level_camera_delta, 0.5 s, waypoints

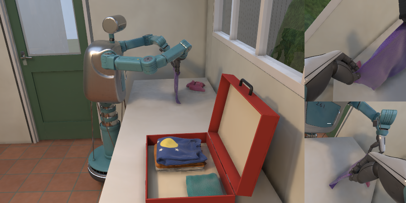R 157 492 1732, 0 100 0, -26 0 96, 0, tips 15 39 126, 23 49 125, 4 53 126. L 156 506 1957, 0 100 0, -100 0 0, 2, tips 15 -41 122, 21 -58 125, 5 -59 125. Base. Camera 749, -2 38 92, 100 5 0

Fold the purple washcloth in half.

R456541499500501500501t503529488i496483493m500490495 L455541502500500500498t502484493i499515494m500508496 B500500500
